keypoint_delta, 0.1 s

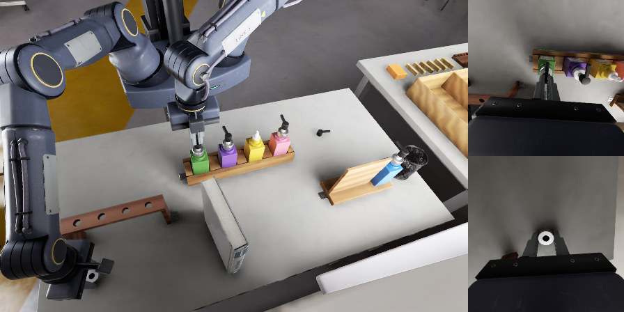R -307 679 97, 0 100 0, 5 0 -100, 30. L -69 520 401, 0 100 0, 96 0 27, 5. Base. Camera 693, 4 83 56, 100 -5 0

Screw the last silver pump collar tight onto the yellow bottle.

R500500500501500489500500509 L501520500504499503496499500
